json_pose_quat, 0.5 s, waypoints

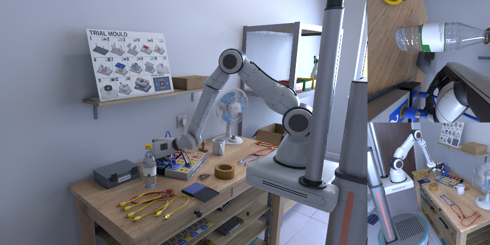R 737 155 68, 66 -41 -63, 58 81 7, 0, tips 22 55 154, 26 77 156, 9 64 89, -14 60 80, -31 59 72. Base. Camera -311 1085 641, 65 -71 -25, -74 -67 0
{"arm": {"position": [0.737, 0.155, 0.068], "rotation": [0.418, 0.291, 0.855, -0.099], "gripper": 0.000, "thumb": [0.022, 0.055, 0.154], "index": [0.026, 0.077, 0.156], "middle": [0.009, 0.064, 0.089], "ring": [-0.014, 0.060, 0.080], "little": [-0.031, 0.059, 0.072]}, "base": [0.000, 0.000, 0.000]}

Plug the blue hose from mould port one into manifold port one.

{"arm": {"position": [0.733, 0.154, 0.062], "rotation": [0.409, 0.287, 0.859, -0.108], "thumb": [0.029, 0.083, 0.136], "index": [0.032, 0.048, 0.136], "ring": [-0.015, 0.061, 0.080]}, "base": [0.000, 0.000, -0.001]}
